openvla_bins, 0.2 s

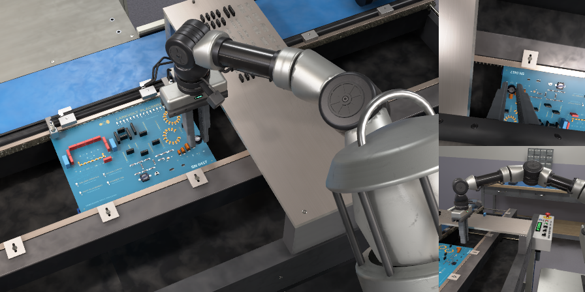R -47 -18 1571, 3 63 78, -91 35 -25, 19. Camera 1441, -1 -60 -80

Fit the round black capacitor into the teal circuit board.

128 135 137 128 128 128 23
